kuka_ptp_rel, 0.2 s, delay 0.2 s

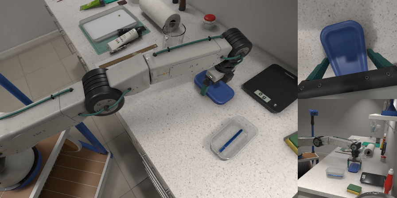R joints -31 71 21 3 89 -104, 956 416 17, -4 4 -100, 71 71 0, 110. Camera 817 -83 626, -16 53 -83, 98 20 -7

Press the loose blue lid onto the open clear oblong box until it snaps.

PTP_REL {A1 0.00, A2 0.09, A3 -0.23, A4 0.01, A5 0.23, A6 0.02}
GRIP(79.8)
